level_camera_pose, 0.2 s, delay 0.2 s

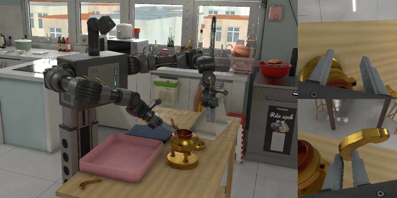R 126 599 1517, 86 51 -8, 2 -18 -98, 15. L 325 577 1607, 5 88 -47, -58 -36 -73, 44. Base. Camera 842, 1 28 96, 100 -2 0
R531650629586551492502482402015 L581644652505588453442464427044 B500500500

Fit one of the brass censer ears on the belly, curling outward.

R537653640572568483483495402000
